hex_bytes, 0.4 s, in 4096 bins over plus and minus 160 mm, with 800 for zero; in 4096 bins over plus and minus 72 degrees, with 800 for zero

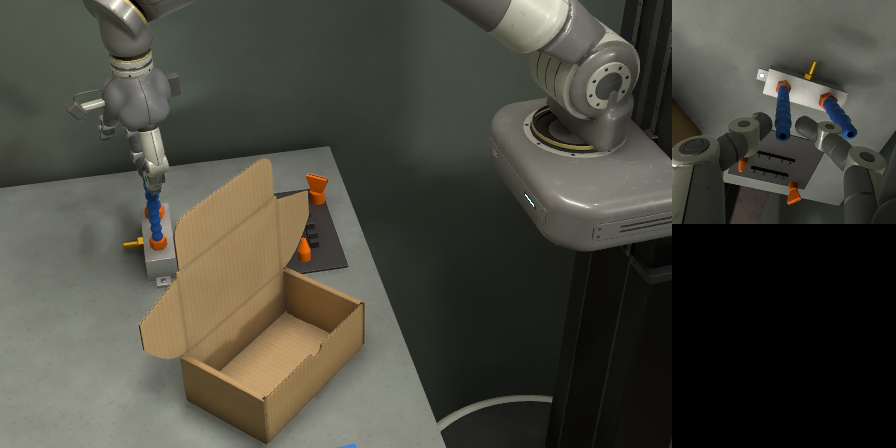R -300 859 1288, 0 100 0, -45 0 90, 23, tips 0 -24 176, 30 122 159, 0 22 178, -30 124 157. Base. Camera 1040, -1 60 80, 100 2 0

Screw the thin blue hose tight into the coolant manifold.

80D7FF7FF7FB7FD2FAD9880080080080080F7F1800800800800800800800800800
